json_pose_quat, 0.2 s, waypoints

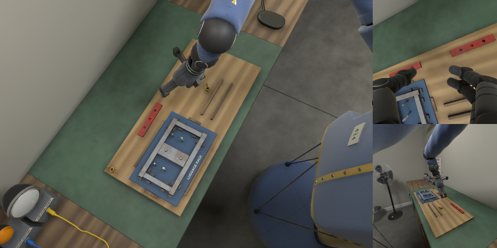R 700 -124 105, 38 -3 -92, -55 -81 -21, 73, tips 0 -55 176, 15 41 171, -15 40 169. Base. Camera 470 322 992, 16 -33 -93, -95 -32 -5
{"arm": {"position": [0.700, -0.124, 0.105], "rotation": [0.048, -0.932, 0.306, -0.190], "gripper": 0.073, "thumb": [0.000, -0.055, 0.176], "index": [0.015, 0.041, 0.171], "middle": [-0.015, 0.040, 0.169]}, "base": [0.000, 0.000, 0.000]}

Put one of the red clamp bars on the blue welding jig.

{"arm": {"position": [0.697, -0.155, 0.100], "rotation": [0.076, -0.884, 0.417, -0.197], "gripper": 0.061, "thumb": [0.000, -0.044, 0.170], "index": [0.015, 0.038, 0.166], "middle": [-0.015, 0.038, 0.166]}}
